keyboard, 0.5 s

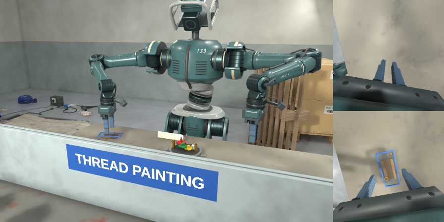R -278 447 1222, 0 100 1, -10 1 -99, 72. L 325 382 933, 1 100 0, -53 1 -85, 18. Base. Camera 492, 0 28 96, 100 0 0

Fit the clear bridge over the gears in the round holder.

R> d2 f22 s2
